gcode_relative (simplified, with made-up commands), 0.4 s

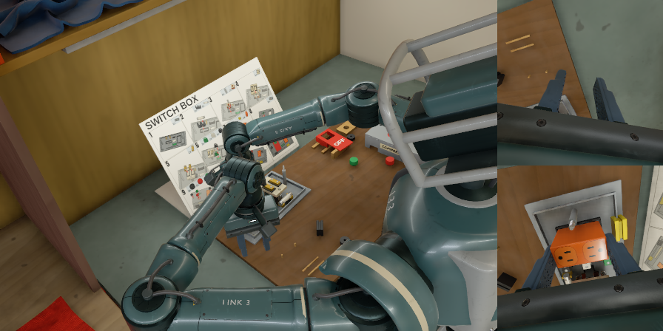R 546 38 72, 0 0 -100, 100 9 0, 64. L 375 164 144, 0 0 -100, 49 87 0, 39. Base. Camera -182 577 957, 61 -47 -64, -68 -72 -12

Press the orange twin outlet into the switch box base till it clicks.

T1 G91 G1 X-0.2 Y0.1 Z-21.7 A0.0 B0.0 C0.0 S54.5
